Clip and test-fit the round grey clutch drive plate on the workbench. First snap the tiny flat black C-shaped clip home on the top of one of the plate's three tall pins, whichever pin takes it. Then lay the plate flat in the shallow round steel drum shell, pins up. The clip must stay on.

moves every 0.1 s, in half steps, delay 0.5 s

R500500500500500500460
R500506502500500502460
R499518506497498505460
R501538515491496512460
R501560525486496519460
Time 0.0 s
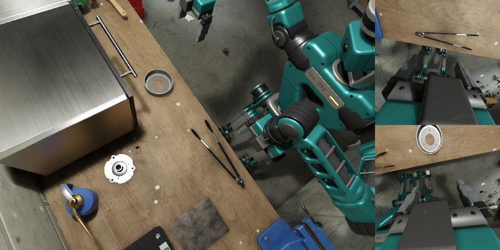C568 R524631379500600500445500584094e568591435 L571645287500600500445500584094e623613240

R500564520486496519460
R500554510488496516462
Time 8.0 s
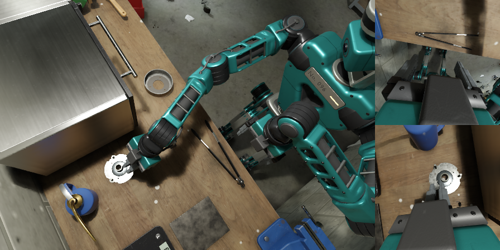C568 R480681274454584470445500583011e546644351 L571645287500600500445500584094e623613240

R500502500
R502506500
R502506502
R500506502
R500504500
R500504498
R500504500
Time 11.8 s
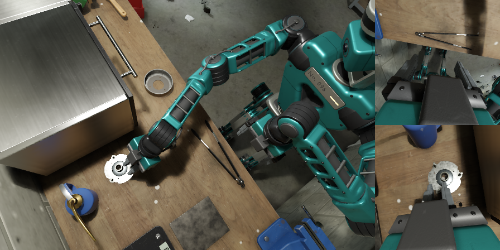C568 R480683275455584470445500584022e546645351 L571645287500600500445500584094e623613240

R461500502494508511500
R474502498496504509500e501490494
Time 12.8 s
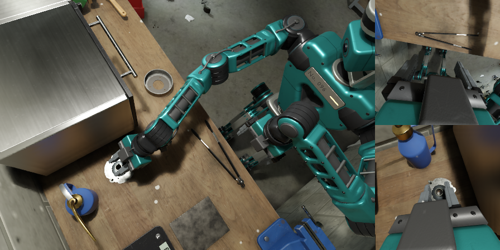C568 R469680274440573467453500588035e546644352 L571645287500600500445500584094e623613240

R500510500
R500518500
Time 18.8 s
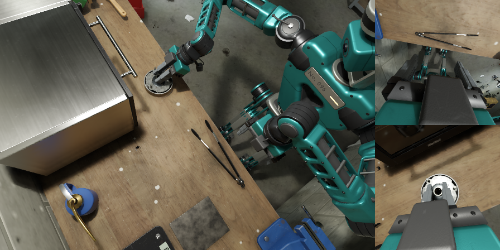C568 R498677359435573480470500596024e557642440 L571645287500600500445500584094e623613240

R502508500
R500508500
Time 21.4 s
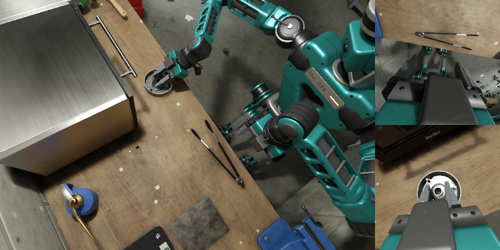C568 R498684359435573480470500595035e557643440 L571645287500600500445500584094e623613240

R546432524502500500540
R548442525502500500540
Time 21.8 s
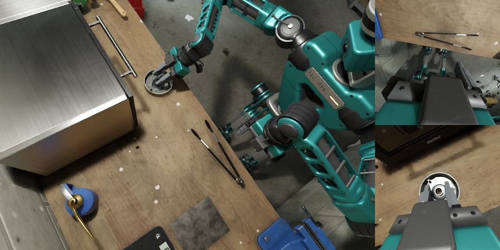C568 R499678359435573480470500595035e557642441 L571645287500600500445500584094e623613240

R522476511
R513486507
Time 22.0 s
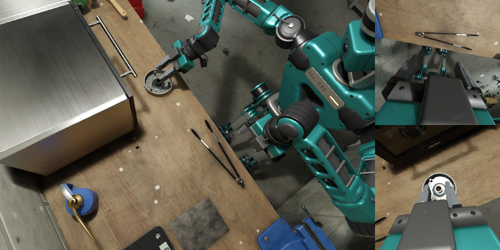C568 R502670361435573479470500595042e559639443 L571645287500600500445500584094e623613240

R507492504
R503494503
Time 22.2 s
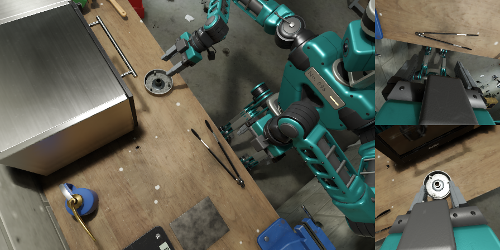C568 R506665363435573480470500595056e562635446 L571645287500600500445500584094e623613240

hold
hold
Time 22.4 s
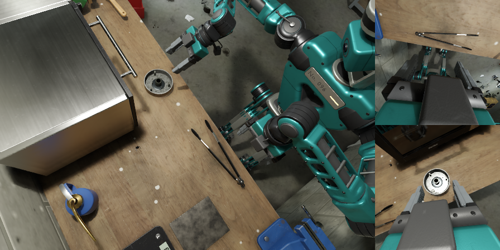C568 R511659366435573480470500595078e564633448 L571645287500600500445500584094e623613240

hold
hold
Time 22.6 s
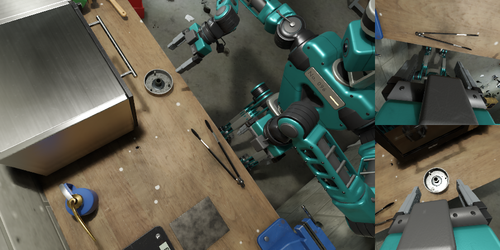C568 R513658367435573480470500595094e565632448 L571645287500600500445500584094e623613240

hold
hold
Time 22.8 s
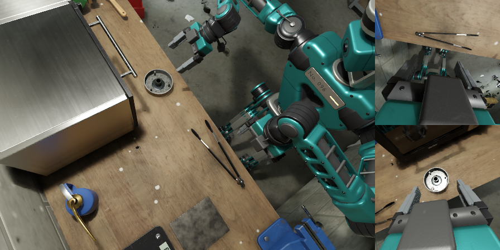C568 R514657367435573480470500595094e565632449 L571645287500600500445500584094e623613240

hold
hold
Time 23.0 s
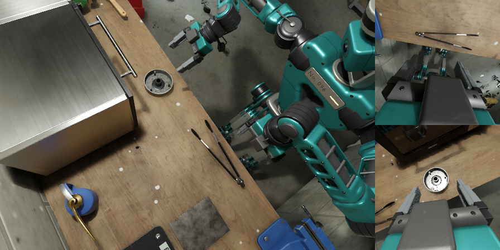C568 R514657367435573480470500595094e565632449 L571645287500600500445500584094e623613240

hold
hold
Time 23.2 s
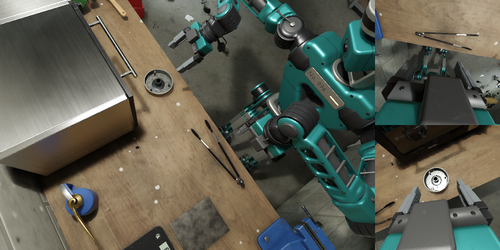C568 R514657367435573480470500595094e565632449 L571645287500600500445500584094e623613240

hold
hold
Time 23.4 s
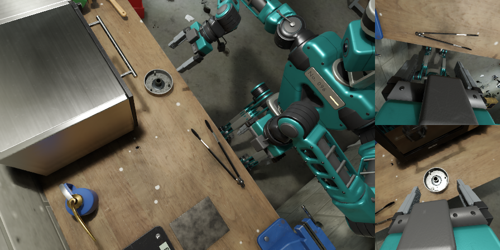C568 R514657367435573480470500595094e565632449 L571645287500600500445500584094e623613240

hold
hold
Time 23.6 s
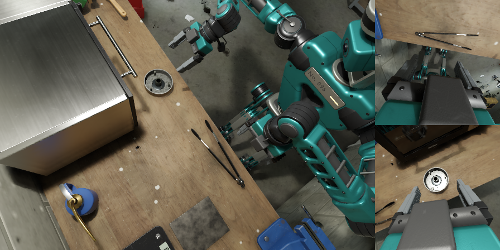C568 R514657367435573480470500595094e565632449 L571645287500600500445500584094e623613240

done
